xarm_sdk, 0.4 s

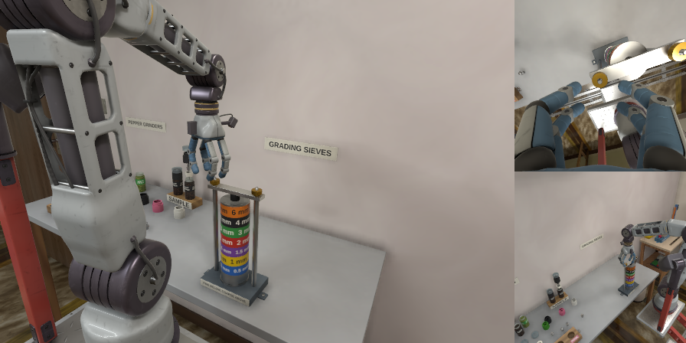R 587 57 348, 0 0 -100, -32 -95 0, 53, tips 18 -35 147, 18 34 147, -18 34 146, -18 -34 147. Base. Camera 6 -414 599, 83 46 -32, 49 -87 3
arm.set_servo_cartesian([587.1, 57.1, 348.4, 179.7, 0.1, -18.8])
arm.set_gripper_position(356)
arm.move_thumb(18.2, -34.6, 146.5)
arm.move_index(18.4, 34.3, 146.6)
arm.move_middle(-18.4, 33.7, 146.3)
arm.move_ring(-18.4, -33.6, 146.7)
base.move(0.0, 0.0, 0.0)

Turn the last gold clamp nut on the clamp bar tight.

arm.set_servo_cartesian([558.4, 57.2, 405.5, 179.7, 0.1, -18.8])
arm.set_gripper_position(359)
arm.move_thumb(18.1, -34.3, 146.5)
arm.move_index(18.4, 34.9, 146.8)
arm.move_middle(-18.4, 34.2, 146.1)
arm.move_ring(-18.4, -34.0, 146.8)
base.move(0.0, 0.1, 0.0)
